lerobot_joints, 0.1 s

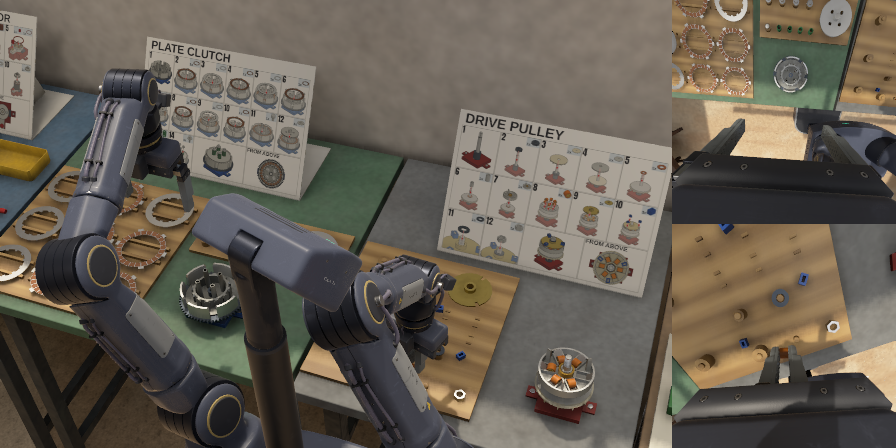R joints -83 46 -71 120 31 53 13, 336 -69 67, 0 0 -100, -30 -96 0, 12. L joints -15 -5 -21 75 -23 107 -13, 322 392 356, 0 0 -100, 0 -100 0, 110. Torso joints 476. Base. Camera -654 -397 1432, 65 30 -70, 37 -93 -6
{"right_j1.pos": -83.5, "right_j2.pos": 46.3, "right_j3.pos": -70.7, "right_j4.pos": 120.0, "right_j5.pos": 30.6, "right_j6.pos": 52.6, "right_j7.pos": 13.5, "right_grip.pos": 11, "left_j1.pos": -15.1, "left_j2.pos": -5.2, "left_j3.pos": -20.6, "left_j4.pos": 74.8, "left_j5.pos": -22.8, "left_j6.pos": 106.8, "left_j7.pos": -12.8, "left_grip.pos": 100, "t1.pos": 476.0, "forward.pos": 0.0, "left.pos": 0.0, "turn_left.pos": 0.0}

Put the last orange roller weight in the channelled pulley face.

{"right_j1.pos": -84.3, "right_j2.pos": 44.2, "right_j3.pos": -79.1, "right_j4.pos": 119.3, "right_j5.pos": 28.1, "right_j6.pos": 57.1, "right_j7.pos": 17.4, "right_grip.pos": 0, "left_j1.pos": -15.1, "left_j2.pos": -5.2, "left_j3.pos": -20.6, "left_j4.pos": 74.7, "left_j5.pos": -22.8, "left_j6.pos": 106.9, "left_j7.pos": -12.8, "left_grip.pos": 100, "t1.pos": 475.4, "forward.pos": 0.0, "left.pos": 0.1, "turn_left.pos": 0.0}
